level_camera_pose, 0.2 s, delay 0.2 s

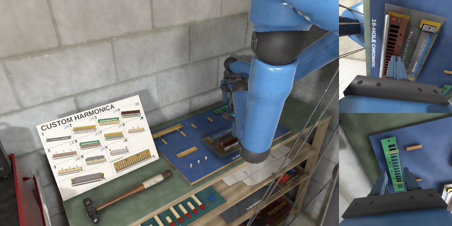R 303 697 1278, 0 100 0, 52 0 -85, 46. L 273 686 950, 0 100 0, -53 0 85, 3. Base. Camera 757, -2 51 86, 100 5 0
R576674570500600500552500415046 L568672488500600500447500585003 B500500500

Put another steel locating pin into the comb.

L568673488500600500447500585004
